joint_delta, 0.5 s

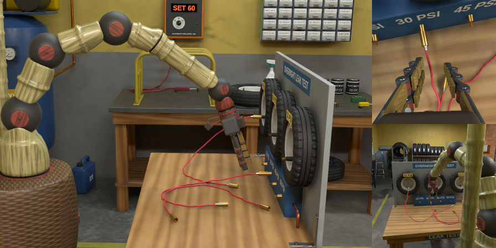R joints 6 24 37 65 -12 36 30, 780 -117 90, 30 -15 -94, -47 -88 -1, 38. Torso joints 74. Camera 17 -1687 657, 32 92 -24, 95 -32 1

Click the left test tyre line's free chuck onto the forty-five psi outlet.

R490461542548438491676500
